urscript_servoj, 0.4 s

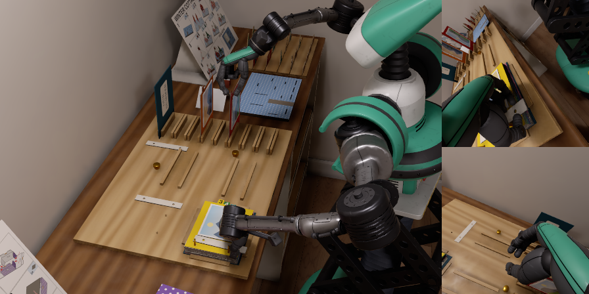R joints 105 33 -80 111 73 -69 74, 477 56 1079, -8 33 -94, 97 25 0, 15, tips 15 32 124, 24 61 125, 7 62 126, -10 40 66, -21 39 60. L joints 73 118 -96 125 128 -48 -99, 269 388 842, 15 4 -99, -22 97 1, 8, tips 18 -30 107, 18 -62 108, 6 -43 67, -10 -40 59, -21 -40 54. Torso joints 238. Base. Camera -207 1284 1923, 41 -69 -60, -86 -51 0
servoj([1.8241, 0.5836, -1.4041, 1.9358, 1.2748, -1.1998, 1.2846]) # right
rq_move(216) # right
set_thumb([0.015, 0.032, 0.124]) # right
set_index([0.024, 0.061, 0.125]) # right
set_middle([0.007, 0.062, 0.126]) # right
set_ring([-0.010, 0.040, 0.066]) # right
set_little([-0.021, 0.039, 0.060]) # right
servoj([1.2743, 2.0667, -1.6727, 2.1765, 2.2263, -0.8357, -1.7349]) # left
rq_move(234) # left
set_thumb([0.018, -0.030, 0.107]) # left
set_index([0.018, -0.062, 0.108]) # left
set_middle([0.006, -0.043, 0.067]) # left
set_ring([-0.010, -0.040, 0.059]) # left
set_little([-0.021, -0.040, 0.054]) # left
set_torso([0.238])
set_base([0.000, 0.000, 0.0000])

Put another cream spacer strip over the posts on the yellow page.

set_middle([0.007, 0.062, 0.125]) # right
servoj([1.2784, 2.0844, -1.6484, 2.1885, 2.2306, -0.8588, -1.7210]) # left
rq_move(255) # left
set_thumb([0.019, -0.046, 0.099]) # left
set_index([0.021, -0.046, 0.099]) # left
set_middle([0.006, -0.044, 0.063]) # left
set_ring([-0.010, -0.041, 0.057]) # left
set_little([-0.021, -0.041, 0.052]) # left
set_base([0.000, 0.000, -0.0002])
